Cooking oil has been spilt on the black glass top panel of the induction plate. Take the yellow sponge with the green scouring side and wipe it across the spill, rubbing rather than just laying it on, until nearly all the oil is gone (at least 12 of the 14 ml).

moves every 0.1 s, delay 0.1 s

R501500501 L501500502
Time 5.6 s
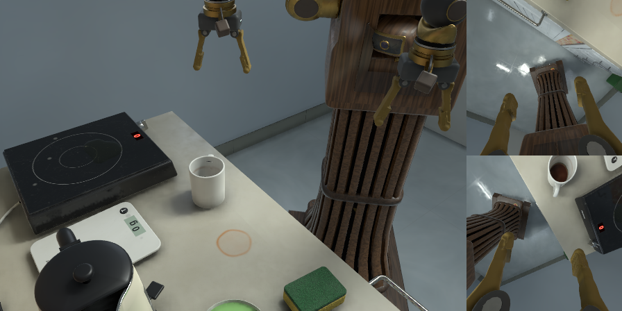C537 R489597463501600501401501517100e549497481 L579601408500600500401500517100e652532426

R503500497
R506503489
R513506476
R520509463
R526512451e507517474
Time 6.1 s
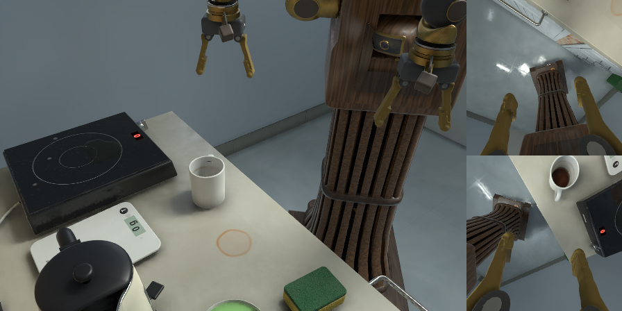C537 R492598458501600501401500517100e550498479 L579601408500600500401500517100e652532426

R530515443e499515477
R532516439e493514478
R534516438e490516475
R534516437e487518472
R535515436e487522468
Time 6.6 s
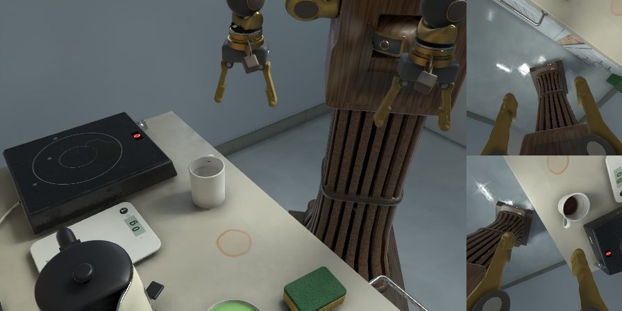C537 R503604435500600502401500517100e553501474 L579601408500600500401500517100e652532426

R534516436e487527465
R534516436e487531462
R534516436496504501500e492534462
R534515436493511503500e496535464
R533515436490517504500e500537465
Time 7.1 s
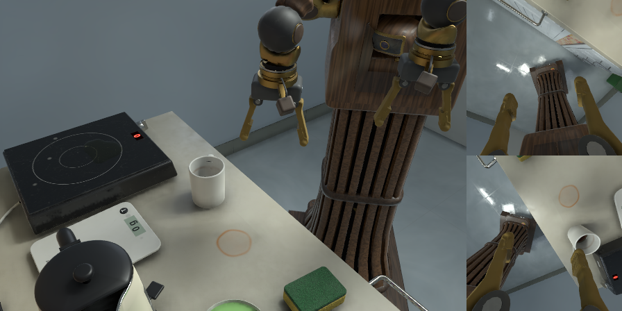C537 R517611409500600501402500519100e550508465 L579601408500600500401500517100e652532426

R533515435488521505500e501540465
R532516435488522506500e503544464
R531518435487522506500e504550463
R529522436487522506500e504557461
R526527438487522506500e503566461
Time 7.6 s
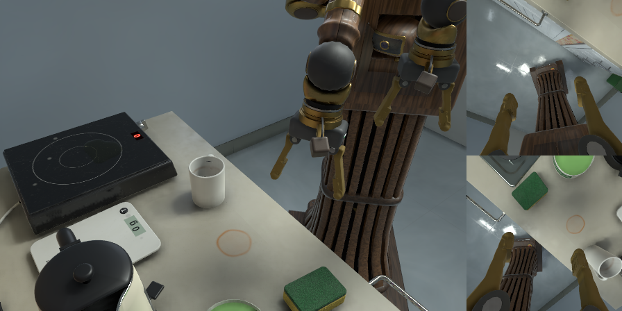C537 R530618382490599489411496545100e553519455 L579601408500600500401500517100e652532426

R520533444488522506500e499572463
R513539452488521506500e495578464
R506538464490518505500
R500533477491514504500
R497524488494509503500
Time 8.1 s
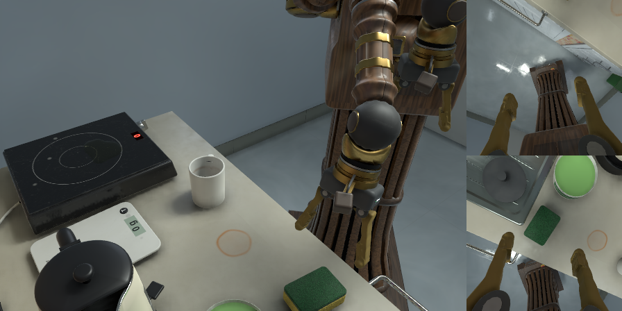C537 R536632361478596480427498569100e555539444 L579601408500600500401500517100e652532426

R497516496
R497508500
hold
hold
R500499503499500500500
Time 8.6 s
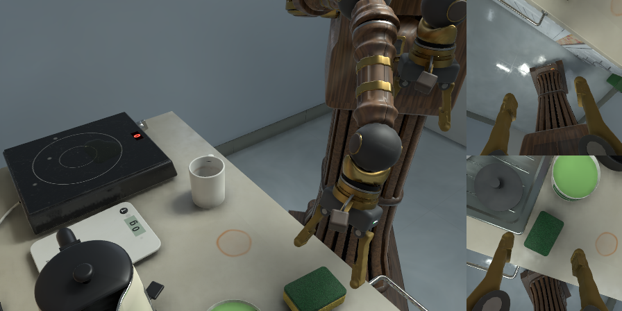C537 R535638359475594478432499573100e556547441 L579601408500600500401500517100e652532426

hold
hold
R497506501
R494515499
R490528497
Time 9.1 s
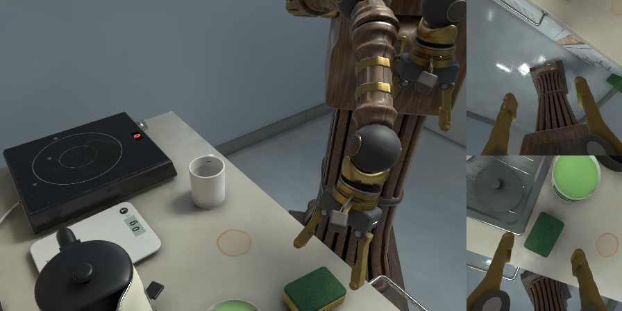C537 R535639358475594477432500573100e556548441 L579601408500600500401500517100e652532426

R487538498501500500500
R489539500
R491534502
R495521504500500500500
hold
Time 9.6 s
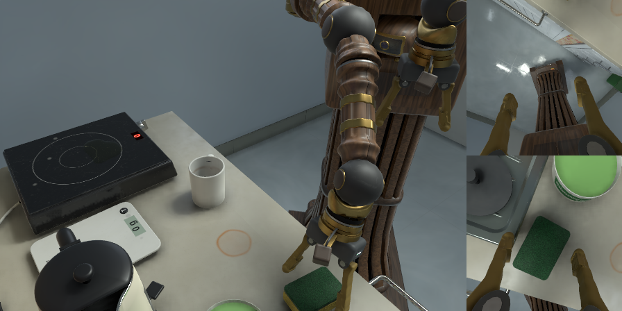C537 R530653355475594478432499573100e550563438 L579601408500600500401500517100e652532426

hold
hold
hold
hold
hold
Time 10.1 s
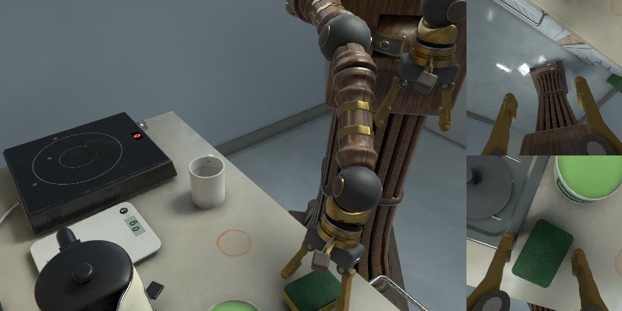C537 R530655354475594478432499573100e549567438 L579601408500600500401500517100e652532426

R500500512501500500460
R500500512501500500460
R500501512501500500460
R500501512501501500467
hold
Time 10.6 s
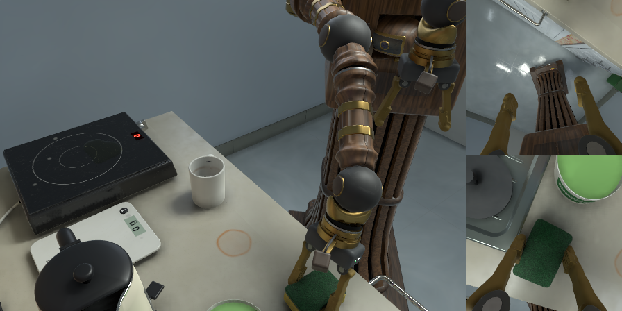C537 R530654354475594477432499573056e549567438 L579601408500600500401500517100e652532426

hold
R499500513
R497493513
R495481514500500499500
R491464514
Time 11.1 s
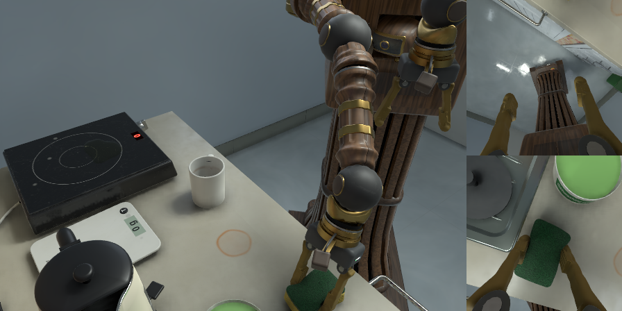C537 R530653354475594478432499573051e549566438 L579601408500600500401500517100e652532426

R486451517500500500500
R477444522500501500500
R468444528501502500500
R460448533
R453454535501502500500
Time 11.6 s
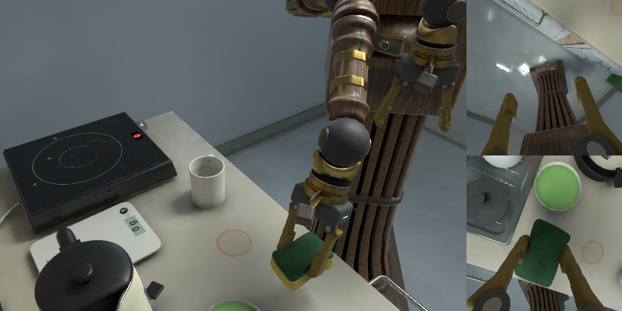C537 R522634360475594477433500574051e549545441 L579601408500600500401500517100e652532426

R447464538500502500500
R442475540500503500500
R440485543500503500500
R438492544500503500500
R438496544
